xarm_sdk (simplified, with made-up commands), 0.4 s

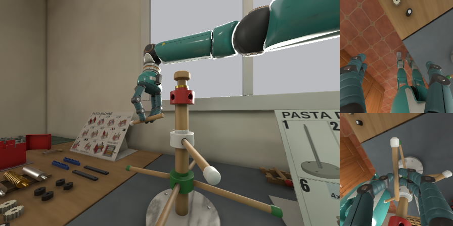R 513 -157 244, -24 20 -95, 33 -91 -27, 8, tips 0 -13 145, 12 12 146, -12 12 146. L 419 178 190, -1 0 -100, 0 -100 0, 126, tips 0 75 145, 12 -74 147, -12 -74 147. Base. Head -31 0. Camera 186 -46 257, 86 -51 0, -51 -86 0
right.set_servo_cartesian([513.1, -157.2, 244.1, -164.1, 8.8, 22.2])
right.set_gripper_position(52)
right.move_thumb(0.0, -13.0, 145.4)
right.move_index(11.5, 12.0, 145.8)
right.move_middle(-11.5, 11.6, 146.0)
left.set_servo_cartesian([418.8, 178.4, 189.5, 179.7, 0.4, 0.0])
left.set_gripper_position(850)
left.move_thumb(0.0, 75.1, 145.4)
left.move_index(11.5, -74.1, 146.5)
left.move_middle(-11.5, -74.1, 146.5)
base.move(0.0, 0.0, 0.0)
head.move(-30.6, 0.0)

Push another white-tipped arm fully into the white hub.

right.set_servo_cartesian([468.3, -100.7, 209.9, -151.4, 3.4, 58.8])
right.set_gripper_position(0)
right.move_thumb(0.0, -6.6, 143.1)
right.move_index(11.5, 7.6, 144.1)
right.move_middle(-11.5, 6.5, 144.0)
left.set_servo_cartesian([418.7, 178.4, 189.6, 179.7, 0.4, 0.0])
base.move(0.0, -0.1, 0.0)
